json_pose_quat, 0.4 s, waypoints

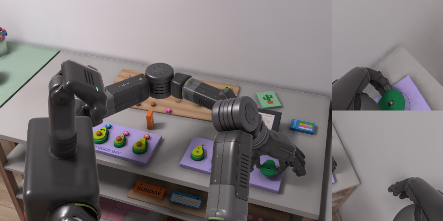R 519 -178 328, 0 0 -100, 100 0 0, 96, tips 15 -12 123, 21 106 124, 4 106 125, -13 107 122, -28 104 102. L 653 58 49, 0 0 -100, -82 57 0, 47, tips 15 -17 124, 24 -79 125, 6 -78 125, -10 -43 56, -22 -42 51. Base. Camera 173 -760 1034, 14 76 -63, 98 -21 -3
{"right": {"position": [0.519, -0.178, 0.328], "rotation": [0.001, -0.707, -0.707, 0.001], "gripper": 0.096, "thumb": [0.015, -0.012, 0.123], "index": [0.021, 0.106, 0.124], "middle": [0.004, 0.106, 0.125], "ring": [-0.013, 0.107, 0.122], "little": [-0.028, 0.104, 0.102]}, "left": {"position": [0.653, 0.058, 0.049], "rotation": [0.001, 0.463, -0.887, 0.000], "gripper": 0.047, "thumb": [0.015, -0.017, 0.124], "index": [0.024, -0.079, 0.125], "middle": [0.006, -0.078, 0.125], "ring": [-0.010, -0.043, 0.056], "little": [-0.022, -0.042, 0.051]}, "base": [0.000, 0.000, 0.000]}

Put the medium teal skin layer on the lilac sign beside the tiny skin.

{"left": {"position": [0.653, 0.058, 0.033], "rotation": [0.001, 0.463, -0.887, -0.001], "gripper": 0.032, "thumb": [0.015, -0.024, 0.123], "index": [0.024, -0.075, 0.125], "middle": [0.006, -0.074, 0.125], "ring": [-0.010, -0.044, 0.055], "little": [-0.021, -0.042, 0.051]}}
